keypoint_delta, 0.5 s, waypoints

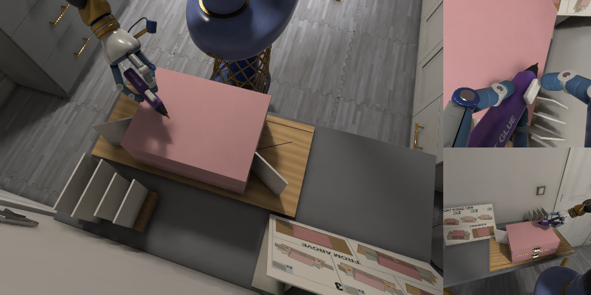R -200 583 384, 48 66 -58, -39 -44 -81, 37, tips 0 -12 147, 32 19 140, -22 19 147. Base. Camera 807, -4 93 36, 100 4 0

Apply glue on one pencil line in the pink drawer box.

R559553456517445454524449488t500512494i500500500m512486494 B500500500
